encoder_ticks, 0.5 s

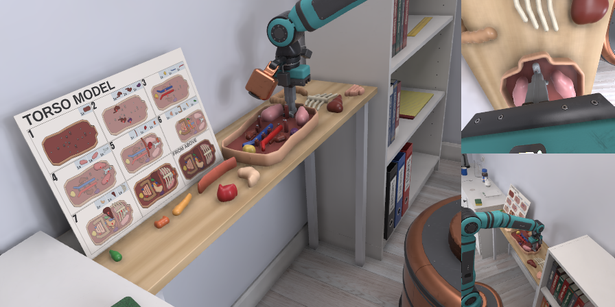R joints 15 2 115 0 62 -88, 622 -150 791, 1 0 -100, -96 29 -1, 0. Camera 411 1032 1292, 29 -83 -47, -96 -26 -13
2218,2075,3361,2047,2750,1043,0

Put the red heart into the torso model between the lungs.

2143,2039,3304,2061,2823,1195,15
